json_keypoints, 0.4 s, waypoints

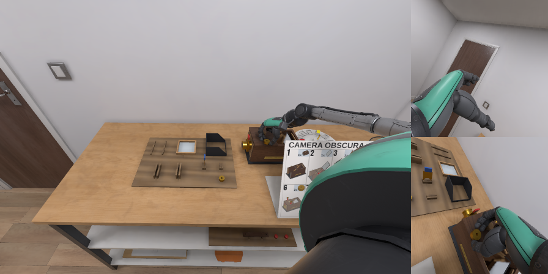R 436 -565 147, -1 -1 -100, 99 13 -1, 29, tips 15 24 124, 24 69 126, 7 69 125, -10 41 65, -22 39 59. L 381 459 682, 69 -71 -15, -69 -58 -44, 96, tips 15 12 123, 21 -106 124, 4 -106 125, -13 -107 122, -28 -104 102. Base. Head -30 41. Camera 75 -42 668, 65 -37 -66, -50 -87 0
{"right": {"points": [437.0, -563.6, 267.1, 411.1, -567.9, 147.5, 460.0, -561.5, 146.8], "thumb": [14.9, 24.3, 124.2], "index": [24.0, 68.6, 125.7], "middle": [6.6, 68.7, 125.0], "ring": [-10.0, 40.6, 65.2], "little": [-21.8, 39.1, 59.4]}, "left": {"points": [297.7, 544.4, 699.4, 340.6, 425.8, 656.3, 420.5, 493.0, 706.8], "thumb": [15.0, 12.0, 123.1], "index": [21.1, -105.6, 124.2], "middle": [4.0, -106.2, 125.3], "ring": [-12.6, -106.9, 121.5], "little": [-28.1, -104.4, 102.2]}, "base": [0.0, 0.0, 0.000], "head": [-0.520, 0.717]}

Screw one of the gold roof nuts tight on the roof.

{"right": {"points": [435.7, -563.0, 265.8, 417.4, -580.8, 146.0, 452.1, -546.2, 145.6], "thumb": [14.8, 24.7, 124.1], "middle": [6.6, 69.0, 125.2], "ring": [-10.1, 40.6, 65.1], "little": [-21.5, 39.1, 59.2]}, "left": {"points": [298.0, 544.3, 699.4, 340.8, 425.6, 656.3, 420.8, 492.9, 706.8]}, "head": [-0.517, 0.715]}
